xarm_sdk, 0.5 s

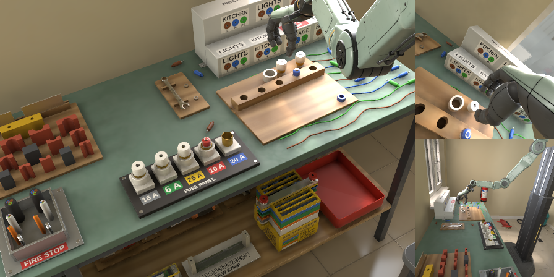R 722 -201 108, -1 0 -100, 100 0 -1, 48, tips 19 22 148, 31 89 150, 8 90 150, -13 48 79. Base. Camera -283 536 975, 64 -29 -71, -47 -88 -6
arm.set_servo_cartesian([721.7, -200.9, 108.5, -179.3, -0.3, 90.0])
arm.set_gripper_position(355)
arm.move_thumb(19.1, 22.3, 148.5)
arm.move_index(31.0, 89.4, 149.7)
arm.move_middle(8.5, 89.7, 149.8)
arm.move_ring(-13.3, 48.3, 79.5)
base.move(0.0, 0.0, 0.0)

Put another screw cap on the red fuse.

arm.set_servo_cartesian([723.5, -203.3, 85.8, -179.8, 0.2, 89.9])
arm.set_gripper_position(354)
arm.move_thumb(19.0, 22.4, 148.5)
arm.move_index(31.0, 89.0, 149.7)
arm.move_ring(-13.3, 48.5, 79.0)
